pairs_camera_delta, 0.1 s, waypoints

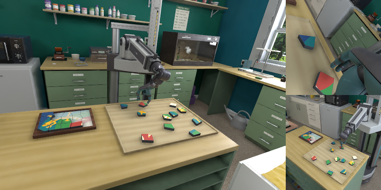R 2 34 1068, -10 92 38, -84 -28 47, 62, tips 15 9 122, 24 86 123, 6 86 123, -9 31 78, -19 32 70. Base. Camera 490, 9 -92 -38

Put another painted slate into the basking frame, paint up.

position x=+1 y=+4 z=+2 rotation rx=+0.1 ry=+0.7 rz=+0.1 grip=+1 thumb thumb_x=+0 thumb_y=-1 thumb_z=+0 index index_x=+0 index_y=+0 index_z=+0 middle middle_x=+0 middle_y=-1 middle_z=+0 ring ring_x=+0 ring_y=+0 ring_z=+0 little little_x=+0 little_y=+0 little_z=+0 | base forward=+1 left=+0 turn_left=+0.0
